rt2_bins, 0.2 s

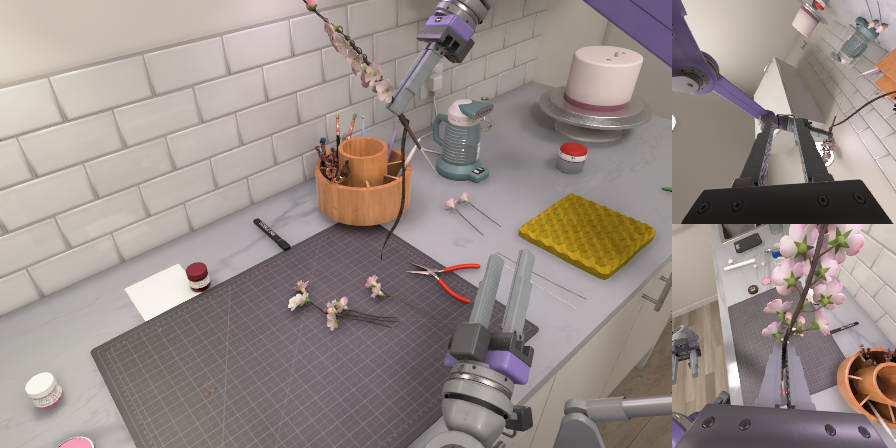R 512 -446 341, 55 41 -73, 35 -91 -24, 6. L 375 -212 244, -29 -89 36, 66 -46 -59, 30. Camera 514 238 630, 12 -80 -59, -99 -11 -5

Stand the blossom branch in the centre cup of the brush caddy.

0 138 95 134 126 112 104 255 128 128 128 128 128 128 160
